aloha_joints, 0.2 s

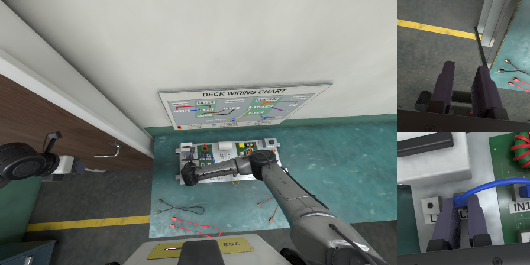R joints 40 11 -104 93 1 -83 104, 359 35 50, 60 0 -80, 0 -100 0, 13. L joints 57 97 -75 132 81 -74 36, 300 450 337, 0 0 -100, 0 -100 0, 24. Torso joints 608. Base. Head -4 69. Camera 216 -4 851, 36 -2 -93, -6 -100 0
[1.000, 1.698, -1.310, 2.299, 1.414, -1.295, 0.635, 0.26, 0.693, 0.184, -1.819, 1.630, 0.010, -1.441, 1.815, 0.14, 0.608, 0.000, 0.000, 0.000, -0.063, 1.201]

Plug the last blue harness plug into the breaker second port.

[1.002, 1.698, -1.309, 2.300, 1.416, -1.297, 0.635, 0.26, 0.697, 0.188, -1.811, 1.638, 0.023, -1.440, 1.805, 0.00, 0.608, 0.000, 0.000, 0.000, -0.063, 1.201]
